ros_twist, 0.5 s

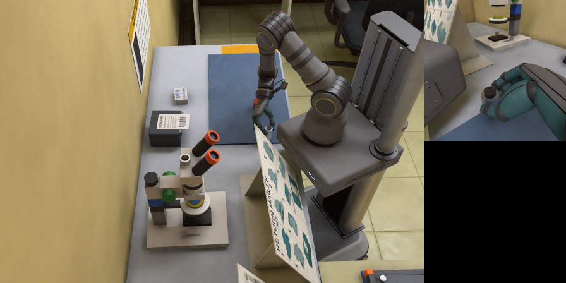R 175 -145 58, -11 70 -71, 99 15 0, 20, tips 13 22 104, 18 55 105, 3 55 105. Base. Camera 792 702 1225, -27 -59 -76, -89 45 -3

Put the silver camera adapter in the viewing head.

twist: {linear: {x: 0.020, y: -0.007, z: 0.060}, angular: {x: 0.00, y: 0.00, z: 0.00}}
gripper: {position: 0.006}
thumb: {thumb_x: 0.000, thumb_y: 0.000, thumb_z: 0.000}
index: {index_x: 0.000, index_y: 0.000, index_z: 0.000}
middle: {middle_x: 0.000, middle_y: 0.000, middle_z: 0.000}
cmd_vel: {linear: {x: 0.000, y: 0.000}, angular: {z: 0.000}}
